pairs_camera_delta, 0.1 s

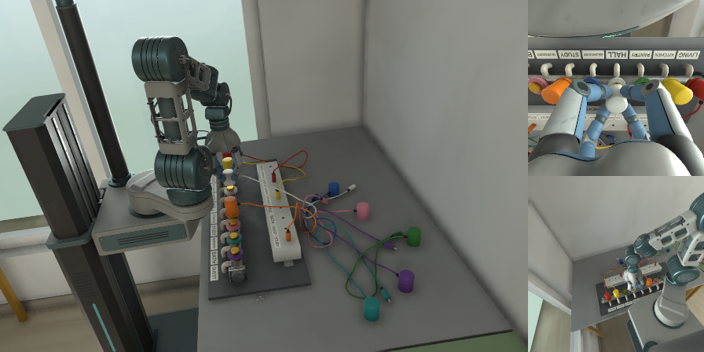R -114 -8 1317, 10 85 51, 62 -46 64, 27, tips 0 -22 156, 23 0 157, 0 25 157, -24 0 157. Base. Camera 782, -10 -85 -52

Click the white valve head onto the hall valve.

position x=+0 y=+11 z=+9 rotation rx=+0.1 ry=+0.0 rz=+0.0 grip=-14 thumb thumb_x=+0 thumb_y=+32 thumb_z=-20 index index_x=-45 index_y=+0 index_z=-36 middle middle_x=-1 middle_y=-47 middle_z=-37 ring ring_x=+47 ring_y=+0 ring_z=-38 | base forward=+0 left=+0 turn_left=+0.0
